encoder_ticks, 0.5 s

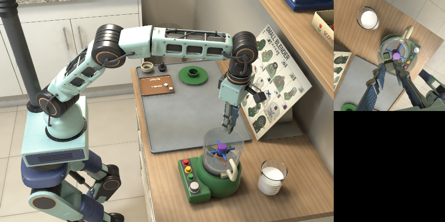R joints 37 36 27 59 -16 89 30, 565 -222 266, -1 1 -100, -70 -72 0, 25. Torso joints 336. Base. Camera 246 -964 1080, 12 71 -70, 99 -16 0
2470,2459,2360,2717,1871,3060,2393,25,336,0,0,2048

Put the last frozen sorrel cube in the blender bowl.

2492,2518,2342,2706,1857,3008,2326,24,336,0,0,2048
